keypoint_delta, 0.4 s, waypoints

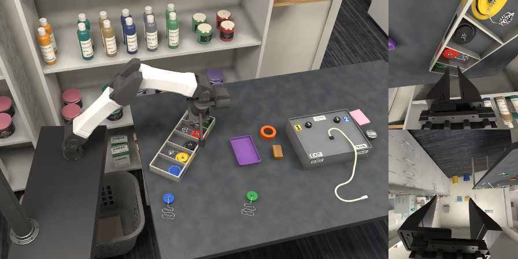R -156 1067 262, 85 52 9, -2 -14 99, 75. L 42 1179 1033, -9 87 48, -99 -2 -16, 19. Camera 1254, 2 76 65, 100 -3 0

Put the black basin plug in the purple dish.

R500500500 L442515434562484538560484502
